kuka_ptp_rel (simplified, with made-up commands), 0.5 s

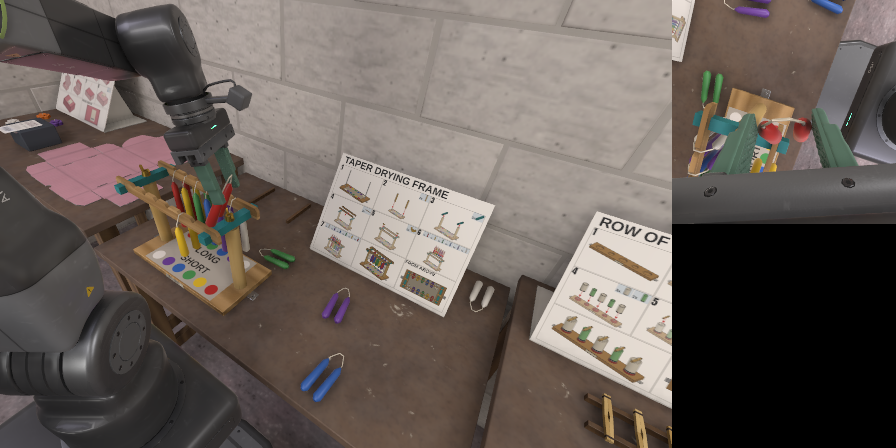R joints -34 -2 111 -14 75 105, 333 46 353, 10 -22 -97, -92 -40 0, 47. Torso joints 448. Base. Camera 35 -351 649, 69 39 -61, 54 -83 8

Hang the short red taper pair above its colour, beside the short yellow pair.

PTP_REL {A1 -16.43, A2 12.65, A3 -7.08, A4 -0.80, A5 9.02, A6 35.85}
GRIP(45.6)
